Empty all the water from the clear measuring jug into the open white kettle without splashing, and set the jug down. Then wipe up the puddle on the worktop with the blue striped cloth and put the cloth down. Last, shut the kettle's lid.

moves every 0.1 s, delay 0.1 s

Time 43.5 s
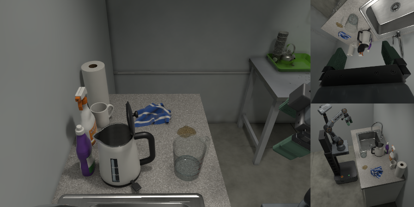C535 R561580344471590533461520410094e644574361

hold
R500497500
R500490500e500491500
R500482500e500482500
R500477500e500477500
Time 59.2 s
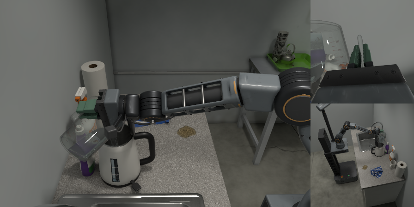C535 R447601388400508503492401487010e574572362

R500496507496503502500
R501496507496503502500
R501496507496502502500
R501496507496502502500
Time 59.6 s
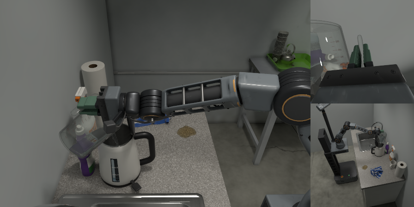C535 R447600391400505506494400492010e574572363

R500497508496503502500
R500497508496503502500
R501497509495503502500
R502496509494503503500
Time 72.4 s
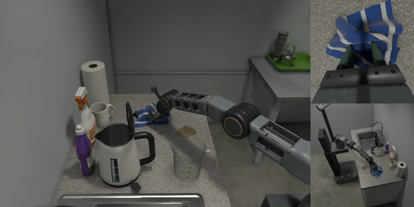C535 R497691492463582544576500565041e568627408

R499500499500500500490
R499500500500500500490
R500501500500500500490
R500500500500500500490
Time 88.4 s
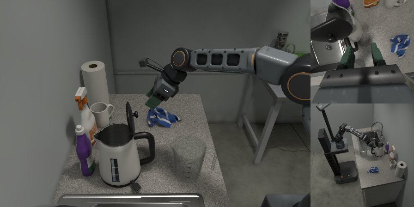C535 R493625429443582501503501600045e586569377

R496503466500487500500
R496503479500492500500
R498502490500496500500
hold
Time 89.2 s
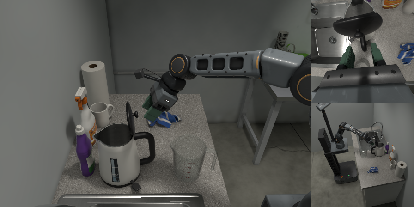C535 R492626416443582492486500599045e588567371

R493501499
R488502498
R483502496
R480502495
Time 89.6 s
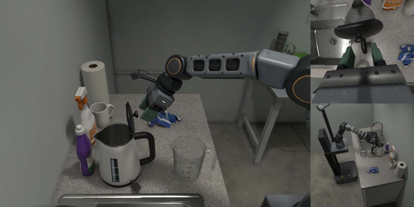C535 R488627415443582492486500599045e586568372

R480502496
R479502496
R479502496
R479503496
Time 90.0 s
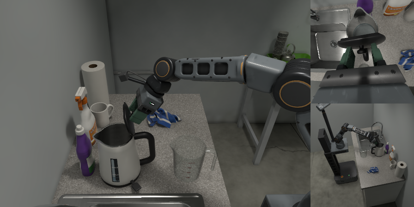C535 R479628413443582492486500599045e580571373

R480504497
R480507497
R479509496
R479512496
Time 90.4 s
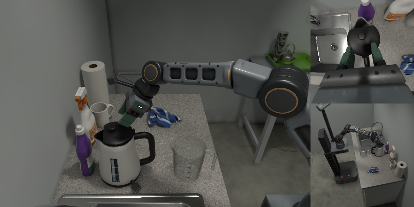C535 R471630412444582492486500599045e573577375

R480514497
R481515497
R483514497
R487511498
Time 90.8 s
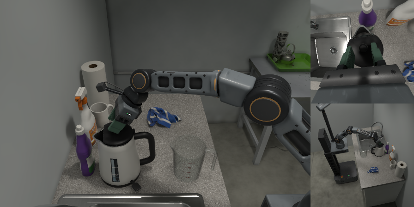C535 R462636410443582492486500599045e566584376

R492508499
hold
R499501500
hold
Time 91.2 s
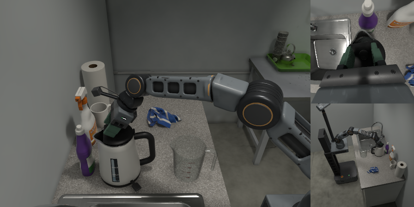C535 R459639410443582492486500599045e563587376

R500500500
hold
R500502500
R500505500
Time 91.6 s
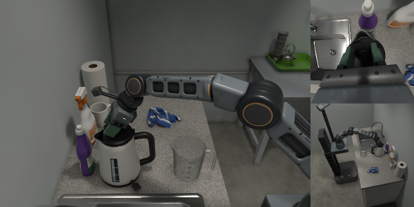C535 R459639410443582492486500599045e563588376

R500506500
R500507500
R500509500
R500511500
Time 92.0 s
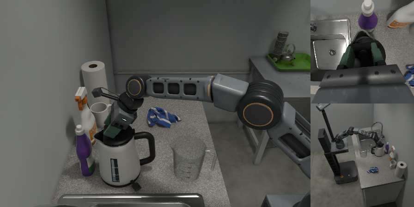C535 R459640410443581492486500599045e563588376

R500513500
R500515500
R500516500
R500518500
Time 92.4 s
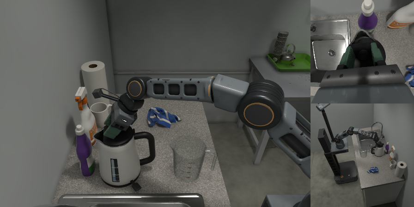C535 R459641410442581493486499599045e563587376

R499501500499500499500
R499501500499500498500
hold
hold
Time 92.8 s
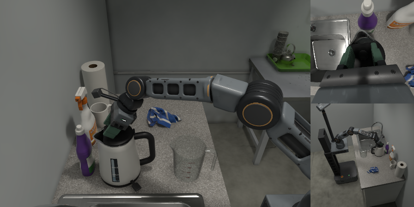C535 R459641410442581493486499599045e563588376

hold
hold
R502497499499500499540
R504492498499500499540
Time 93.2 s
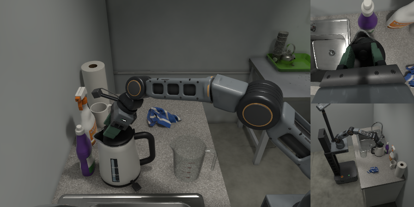C535 R459640410443582492486499599045e563588376

R507483498500500500540
R511478496500500500540
R518474493500500500540
R525474490500500500532
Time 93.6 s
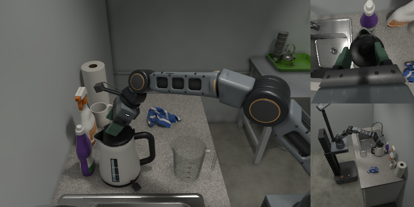C535 R463633408443582492486500599066e566584375

R533475487
R536477486
R534480487
R530484489
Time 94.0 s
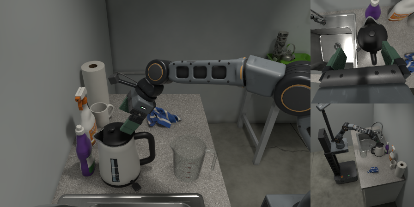C535 R474624404443582492486500599094e578571369

R522489492
R514493495
R506497497
R502500499
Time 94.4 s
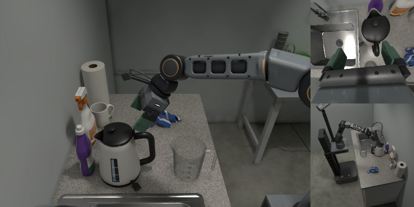C535 R485618400443582492486500599094e587565365

hold
hold
hold
hold
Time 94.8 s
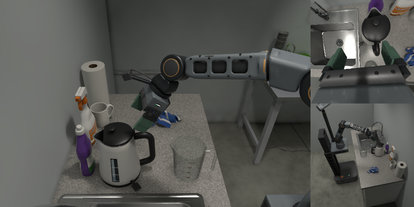C535 R485618400443582492486500599094e588565365

hold
hold
hold
hold
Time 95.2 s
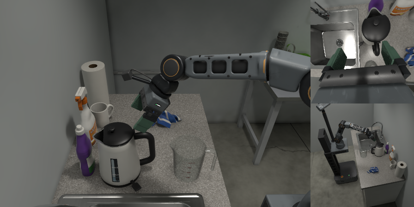C535 R485619400443582492486500599094e588565365

hold
hold
hold
hold
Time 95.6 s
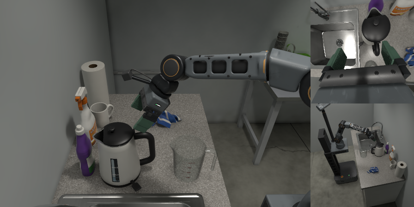C535 R485619400443582492486500599094e588565365

hold
hold
hold
hold
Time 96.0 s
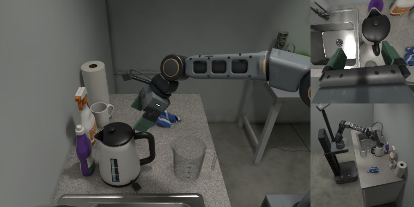C535 R485619400443582492486500599094e588565365

done
